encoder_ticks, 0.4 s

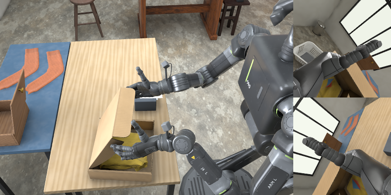R joints 22 19 -36 120 -18 -70 144, 535 -90 262, 79 60 -13, 53 -78 -33, 74, tips 123 19 41, 21 107 124, 5 110 124, -12 110 121, -34 116 93. L joints 25 25 -32 117 3 -58 130, 547 88 257, 62 -76 -20, -71 -65 29, 76, tips 123 -19 41, 22 -111 122, 4 -109 124, -12 -107 121, -34 -117 92. Torso joints 360. Base. Camera 509 689 1088, -4 -69 -73, -100 7 0
2302,2259,1639,3414,1848,1254,3684,74,123,19,41,21,107,124,5,110,124,-12,110,121,-34,116,93,2329,2334,1682,3378,2077,1385,3526,76,123,-19,41,22,-111,122,4,-109,124,-12,-107,121,-34,-117,92,360,0,0,2048

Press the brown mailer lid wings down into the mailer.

2245,2272,1626,3432,1793,1308,3726,72,123,18,41,22,107,124,4,106,125,-12,107,122,-33,115,93,2265,2341,1687,3399,2031,1441,3542,72,123,-18,42,22,-107,123,3,-103,125,-12,-107,121,-34,-117,93,360,0,0,2048
